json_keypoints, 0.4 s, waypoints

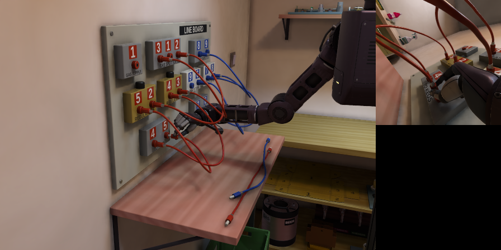R 592 -155 147, 60 52 -60, 10 70 71, 3, tips 15 28 104, 14 50 105, 6 37 52, -9 36 47, -18 35 43. Base. Camera 298 962 547, 21 -93 -30, -98 -22 0
{"arm": {"points": [520.0, -217.9, 219.4, 591.3, -163.3, 138.9, 593.6, -147.5, 154.8], "thumb": [14.6, 28.5, 103.8], "index": [14.2, 49.8, 105.0], "middle": [5.6, 37.5, 52.3], "ring": [-8.5, 35.6, 47.2], "little": [-18.3, 34.9, 42.8]}, "base": [0.0, 0.0, 0.000]}

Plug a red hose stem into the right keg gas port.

{"arm": {"points": [530.0, -222.7, 215.8, 602.8, -164.2, 139.8, 603.4, -150.1, 153.9], "thumb": [16.7, 51.2, 94.4], "index": [17.4, 27.0, 94.1], "middle": [5.6, 37.6, 53.2], "ring": [-7.9, 34.1, 47.6], "little": [-17.7, 34.0, 43.7]}, "base": [-0.1, -0.3, -0.001]}
